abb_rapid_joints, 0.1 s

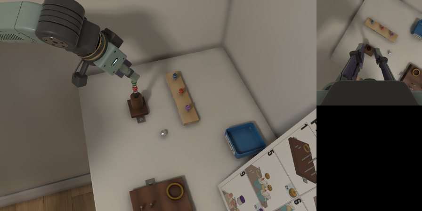R joints -64 99 63 126 92 93 117, 686 -1 968, 48 0 -88, 0 -100 0, 28. Torso joints 583. Camera 401 -405 1495, 40 43 -81, 70 -72 -4
MoveAbsJ [-64.1,99.2,63.1,126.3,92.3,93.4,116.5], vmax, fine, tool0;
g_MoveTo 28.5;
Set_torso [583.1];

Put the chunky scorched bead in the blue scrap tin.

MoveAbsJ [-64.0,98.4,65.0,126.4,94.1,92.4,116.7], vmax, fine, tool0;
